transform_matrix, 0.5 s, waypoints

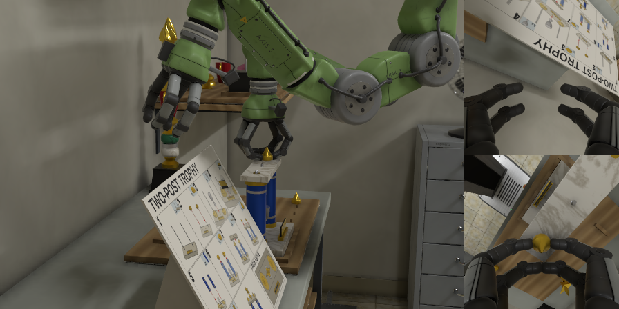R 409 28 947, 0 0 -100, 78 63 0, 20, tips 19 -18 130, 18 18 131, -18 5 125, -18 -6 125. L 507 471 1084, 35 19 -92, -49 87 -1, 54, tips 18 35 134, 18 -35 134, -18 -34 134, -18 35 134. Base. Camera 156 1587 1270, 20 -96 -19, -98 -20 0
right matrix: -0.627 0.779 -0.001 0.409 0.779 0.627 -0.002 0.028 -0.001 -0.002 -1.000 0.947; gripper: 0.020; thumb: 0.019 -0.018 0.130; index: 0.018 0.018 0.131; middle: -0.018 0.005 0.125; ring: -0.018 -0.006 0.125
left matrix: -0.795 -0.495 0.352 0.507 -0.455 0.869 0.195 0.471 -0.402 -0.005 -0.915 1.084; gripper: 0.054; thumb: 0.018 0.035 0.134; index: 0.018 -0.035 0.134; middle: -0.018 -0.034 0.134; ring: -0.018 0.035 0.134
base: 0.000 0.000 0.000

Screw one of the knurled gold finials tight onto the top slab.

right matrix: 0.330 0.944 -0.003 0.392 0.944 -0.330 -0.004 0.025 -0.004 -0.001 -1.000 0.948; gripper: 0.005; thumb: 0.018 -0.003 0.122; index: 0.018 -0.002 0.119; middle: -0.018 -0.001 0.121; ring: -0.018 0.001 0.121
left matrix: -0.794 -0.495 0.352 0.507 -0.455 0.869 0.195 0.470 -0.402 -0.006 -0.915 1.084; middle: -0.018 -0.034 0.133; ring: -0.018 0.034 0.134
base: 0.000 0.001 0.000
